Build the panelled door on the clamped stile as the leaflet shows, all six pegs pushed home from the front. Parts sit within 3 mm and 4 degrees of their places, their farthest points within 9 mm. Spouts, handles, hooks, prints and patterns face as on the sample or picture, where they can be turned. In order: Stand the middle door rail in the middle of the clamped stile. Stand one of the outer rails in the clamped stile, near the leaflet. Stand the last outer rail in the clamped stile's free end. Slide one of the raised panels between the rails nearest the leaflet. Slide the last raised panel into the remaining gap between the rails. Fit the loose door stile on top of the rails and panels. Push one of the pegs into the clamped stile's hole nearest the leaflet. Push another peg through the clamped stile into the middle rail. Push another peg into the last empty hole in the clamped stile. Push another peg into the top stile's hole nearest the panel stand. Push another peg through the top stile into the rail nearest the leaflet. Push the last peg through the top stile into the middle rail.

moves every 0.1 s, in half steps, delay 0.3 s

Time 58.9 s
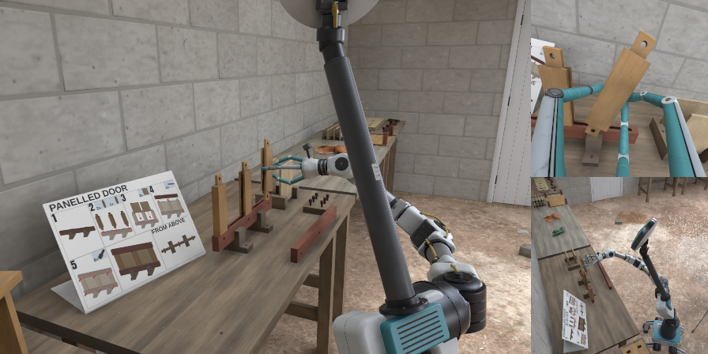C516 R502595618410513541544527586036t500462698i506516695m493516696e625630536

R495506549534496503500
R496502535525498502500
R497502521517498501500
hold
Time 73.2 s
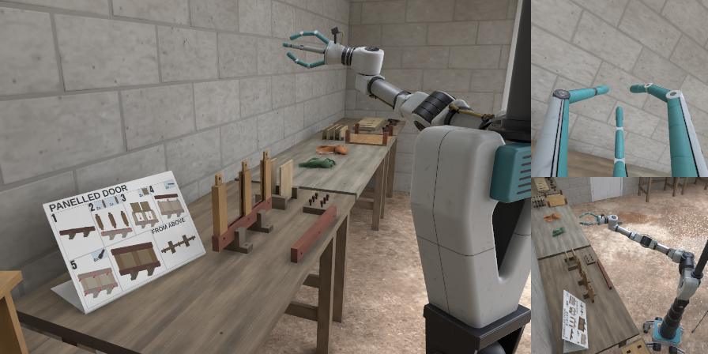C516 R522479624414480547547508588047t500470700i526515699m474515700e610529510

R535386491462510551500e537458497
R531426499454510548500e539456496
R528468511449510542500
R524504519445510534500
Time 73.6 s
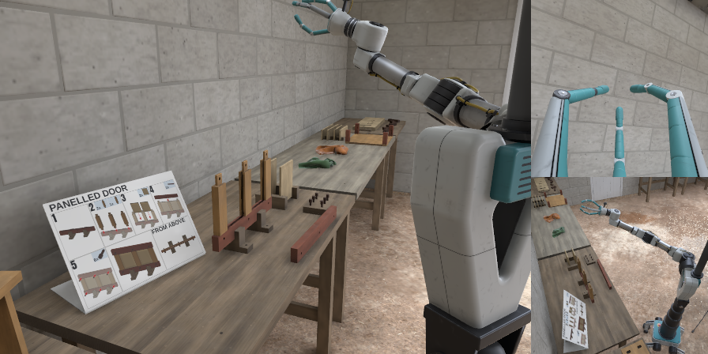C516 R530450623427464558548533581047t500470700i526515699m474515700e616521510

R522532523445510529500e536472493
R522550523450510522500e533476495
R516558518456510517500e527484495
R513552515467508510500
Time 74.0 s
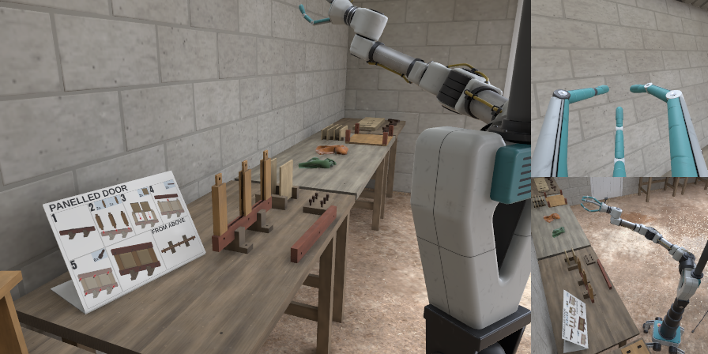C516 R535445626438466571541564565047t500470700i526515699m474515700e624514509

R508534506478506505500
R504518502489504502500
hold
hold
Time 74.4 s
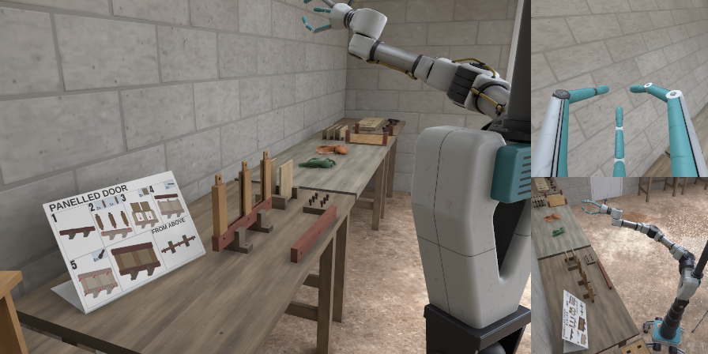C516 R538455631445478580536581547047t500470700i526515699m474515700e629511508

hold
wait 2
R499496493
hold
R499496493
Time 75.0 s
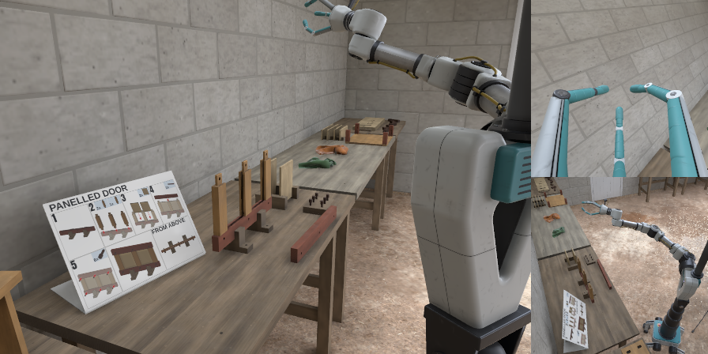C516 R539457631446481582536582543047t500470700i526515699m474515700e630510508

hold
R499496493
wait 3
R499498496498500501500
R502506499494502502500
R507520502487504503500
R514540507478506505500
